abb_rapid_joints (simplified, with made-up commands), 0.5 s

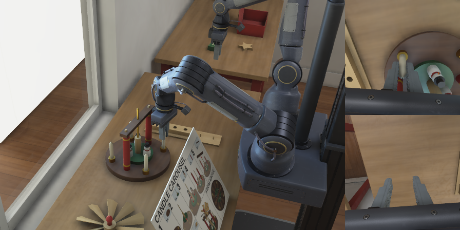R joints -1 5 -19 109 -20 62 -8, 362 -358 1011, 0 0 -100, 1 100 0, 36. L joints 3 51 28 99 -52 55 41, 464 72 857, -1 0 -100, 26 97 0, 13. Torso joints 516. Base. Camera 98 1337 1873, 21 -79 -57, -96 -29 4
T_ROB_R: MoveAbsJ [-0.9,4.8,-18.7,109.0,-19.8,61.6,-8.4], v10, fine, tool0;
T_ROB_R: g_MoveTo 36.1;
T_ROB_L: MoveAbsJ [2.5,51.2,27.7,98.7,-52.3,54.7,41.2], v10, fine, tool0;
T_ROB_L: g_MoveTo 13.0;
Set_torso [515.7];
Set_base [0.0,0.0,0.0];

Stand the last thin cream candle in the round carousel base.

T_ROB_L: MoveAbsJ [2.5,52.3,26.8,98.8,-53.3,53.3,41.8], v20, fine, tool0;
T_ROB_L: g_MoveTo 9.1;
Set_base [0.0,-0.1,0.0];
